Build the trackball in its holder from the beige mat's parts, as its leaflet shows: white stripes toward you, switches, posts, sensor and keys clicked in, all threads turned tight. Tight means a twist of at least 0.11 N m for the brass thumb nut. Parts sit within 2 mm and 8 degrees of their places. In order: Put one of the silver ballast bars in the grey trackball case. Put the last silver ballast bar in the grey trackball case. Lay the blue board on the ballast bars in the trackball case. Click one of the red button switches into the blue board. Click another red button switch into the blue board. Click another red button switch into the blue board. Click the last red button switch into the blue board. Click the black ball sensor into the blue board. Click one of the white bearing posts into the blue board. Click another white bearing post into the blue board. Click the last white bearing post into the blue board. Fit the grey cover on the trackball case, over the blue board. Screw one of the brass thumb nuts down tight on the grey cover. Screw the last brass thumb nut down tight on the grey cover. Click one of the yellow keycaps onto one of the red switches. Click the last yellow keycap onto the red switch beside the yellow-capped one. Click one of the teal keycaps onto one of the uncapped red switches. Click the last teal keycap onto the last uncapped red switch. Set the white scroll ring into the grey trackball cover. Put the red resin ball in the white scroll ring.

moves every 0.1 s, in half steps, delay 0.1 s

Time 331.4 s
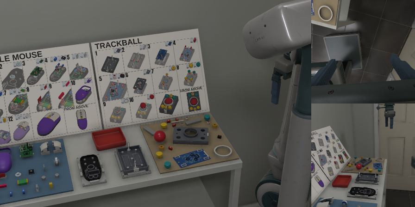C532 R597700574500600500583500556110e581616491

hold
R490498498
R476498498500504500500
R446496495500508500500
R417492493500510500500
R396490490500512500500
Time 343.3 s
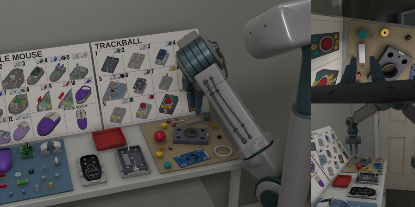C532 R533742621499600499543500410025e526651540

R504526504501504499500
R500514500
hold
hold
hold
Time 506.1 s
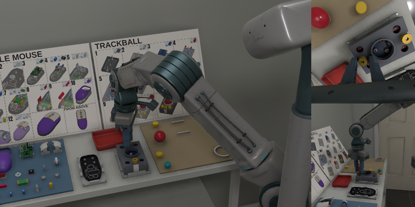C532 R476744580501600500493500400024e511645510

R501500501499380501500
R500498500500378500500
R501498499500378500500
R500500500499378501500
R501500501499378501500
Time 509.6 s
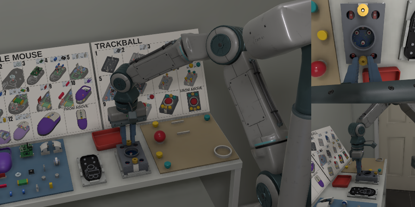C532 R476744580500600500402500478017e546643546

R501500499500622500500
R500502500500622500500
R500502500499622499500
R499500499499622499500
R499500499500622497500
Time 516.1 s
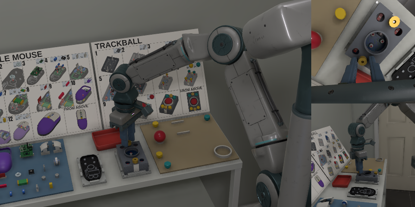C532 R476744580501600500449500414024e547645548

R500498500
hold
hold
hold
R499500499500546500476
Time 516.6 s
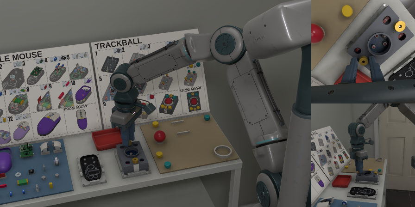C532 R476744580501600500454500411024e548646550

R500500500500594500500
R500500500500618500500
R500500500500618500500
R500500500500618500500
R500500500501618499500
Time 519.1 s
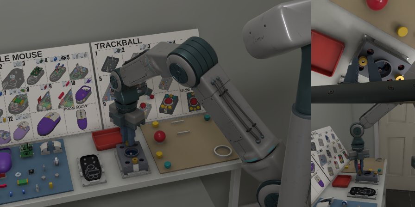C532 R476744580500600500566500425017e520640518

R501500499500596500500
R500500500500576497500
R500500500500566497500
R500500500500562500500
R500500500500562500500
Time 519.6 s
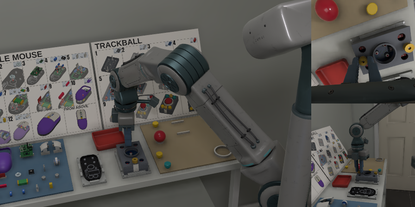C532 R476744580501600500496500400017e515643514

R500500500500564500500
R500500500500564500500
R500500500500558500500
R501500499500538500500
hold
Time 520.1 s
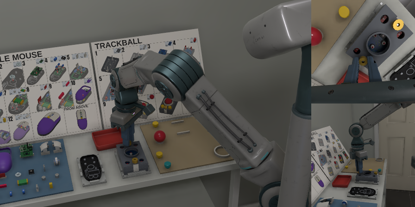C532 R476744580500600500446500416016e511644510

hold
hold
R500500500500530500500
R500500500500556500500
R500500500500546500500
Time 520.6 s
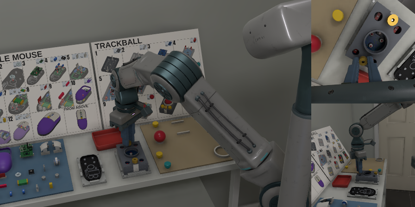C532 R476744580500600500433500426016e511645510

hold
R500500500500504500500
hold
R500500500500504500500
R500502500500518500500
R500502500500532500500
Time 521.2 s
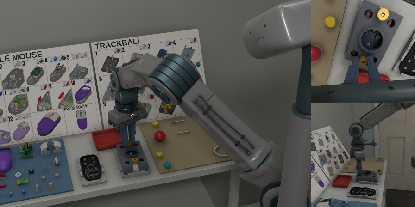C532 R476744580500600500423500437016e509646508

R500502500500526500500
hold
hold
R500502500499502499510
R500502500499500499508
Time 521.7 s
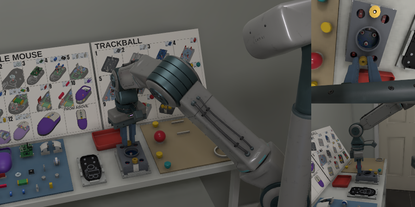C532 R476744580500600500414500449016e508647507

R500498500500500500500
R501484499e496500487
R504472499500494500500e495498480
R514472495500470500500e509486486
R531480493500444500500
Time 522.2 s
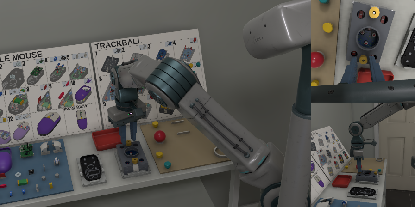C532 R476741580500600500415500448024e507647505

R543488490500426500500
R544496489500418500506
R544500489500414500500
R544500489500414500500
R546498488500414500500
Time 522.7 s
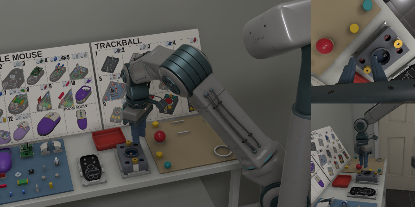C532 R486739577500600500462500407030e517638506

R546500488500414500500
R544500489500418500500
R540504490500424500500
R530520491500442500500
R520536495500462500500
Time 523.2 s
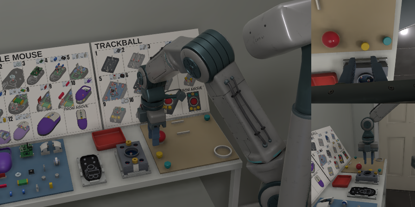C532 R497739574500600501535501406030e529631508

R510538499499482499500
R503528500
R500512500
hold
hold
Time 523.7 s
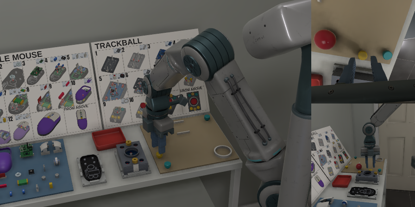C532 R500746573501600500551500414030e528632511

R500514500
R499526501
R500530500
R500524500
R501514499
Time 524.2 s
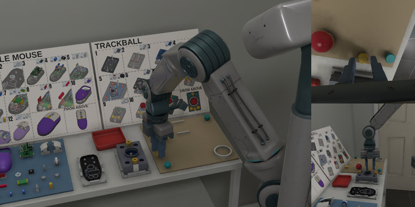C532 R500751574500600500550500414030e526634513

hold
hold
hold
R499500501500498500470
hold
R500500500
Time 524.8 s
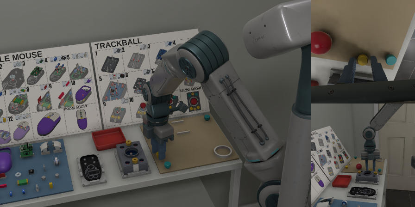C532 R500752574500600500551500414026e526634514

hold
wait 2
R500488500
R497474497
R483456488
R465448477500502500500
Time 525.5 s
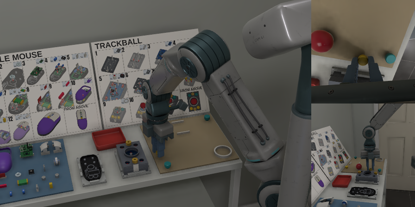C532 R499750573500600500551500414019e527633513

R443454462
R428470452500502500500
R424480448500502500500
R428484449
R441494459
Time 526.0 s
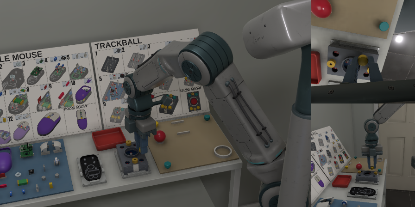C532 R485740564500600500550500413019e526631504

R457506471499502501500
R476514486
R492516494
R499510499
hold
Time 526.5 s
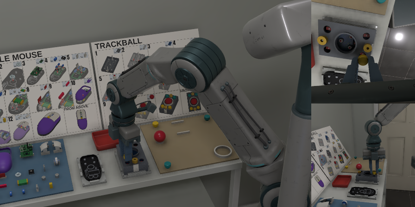C532 R475741557500600500549500413019e522633501

hold
R501508501
R501514501
R501518501
R500518500
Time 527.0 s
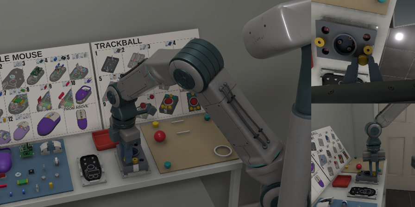C532 R475743557500600500549500413019e521634502

R500518500
R500514500
R500510500
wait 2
R500504500
R500502500500500500510
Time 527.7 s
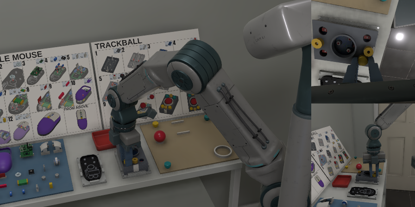C532 R475746557500600500549500413019e520635502

R500500500500500500506
hold
hold
R500496500
R500486500
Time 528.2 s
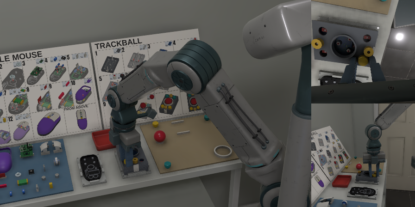C532 R475746557500600500549500413025e520635502

R501472504500498500500
R509464522500484500500
R518466546500468500500
R526480566500456500500
R529492579500448500505
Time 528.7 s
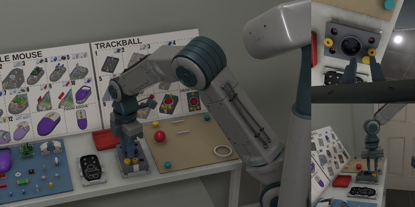C532 R477739562500600500558500419025e523633504

R531500583500444500500
R531500583500444500500
R532500582500444500500
R532500582500444500500
R531500583500442500500
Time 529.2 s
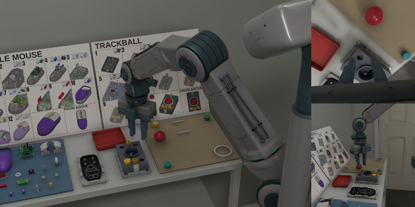C532 R485738582500600500589500455030e526636518

R531500583500442500500
R531500583501444501500
R532502582501444501500
R528504578500446500500
R526508572500452500500
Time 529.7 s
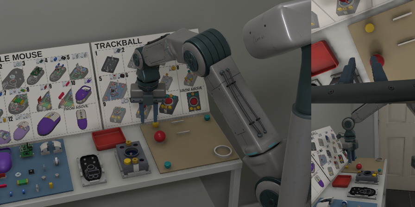C532 R493738604500600500600500505030e530642533

R519522553500464500500
R513536532501478501500
R505536514501488501500
R503526506
R500512500
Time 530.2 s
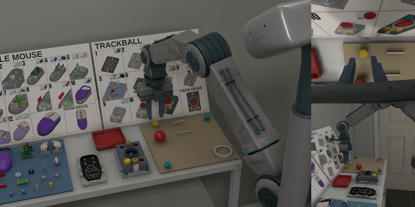C532 R498745616500600500594500533030e532649544

hold
R500500500
hold
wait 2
R501512499e490506498
R501524499e487510501
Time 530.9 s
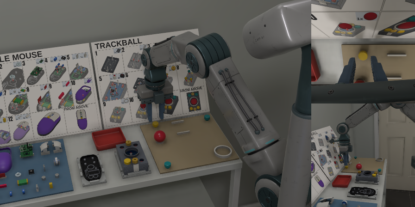C532 R498746616500600500594500533030e532649544

R499530499e491512505
R500524500
hold
R500504500
hold
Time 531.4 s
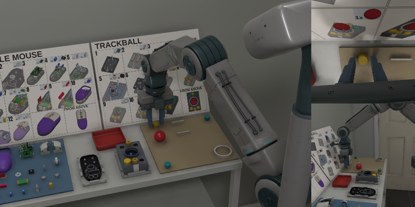C532 R498752616500600500594500533030e530652545

hold
R500500500500500500470
hold
hold
hold
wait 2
